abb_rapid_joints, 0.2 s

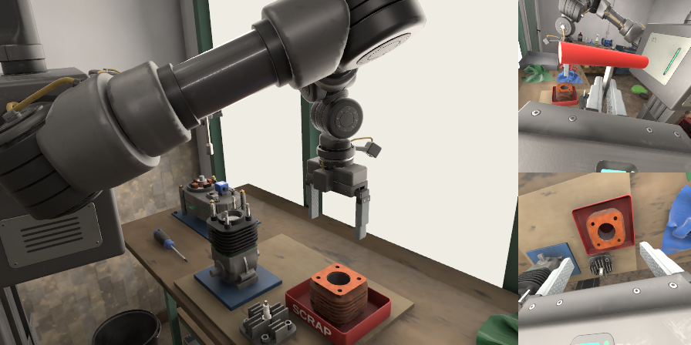R joints 114 23 -120 105 -65 17 -20, 518 -188 225, 0 0 -100, 18 -98 0, 110. L joints 97 72 -111 112 7 63 -98, 420 236 393, -22 -98 0, -98 22 0, 9. Torso joints 821. Base. Camera 98 -724 565, 41 85 -32, 89 -46 -6
T_ROB_R: MoveAbsJ [114.5,22.9,-119.5,105.1,-65.3,16.9,-20.1], vmax, fine, tool0;
T_ROB_R: g_MoveTo 109.9;
T_ROB_L: MoveAbsJ [96.7,71.8,-111.0,112.2,7.3,63.0,-97.9], vmax, fine, tool0;
T_ROB_L: g_MoveTo 9.0;
Set_torso [820.7];
Set_base [0.0,0.0,0.0];

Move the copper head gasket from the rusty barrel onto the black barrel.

T_ROB_R: MoveAbsJ [108.0,22.7,-121.4,103.6,-62.8,10.5,-21.2], vmax, fine, tool0;
T_ROB_L: MoveAbsJ [96.7,71.8,-111.0,112.3,7.4,62.9,-97.8], vmax, fine, tool0;
T_ROB_L: g_MoveTo 4.4;
Set_base [0.1,0.0,0.0];
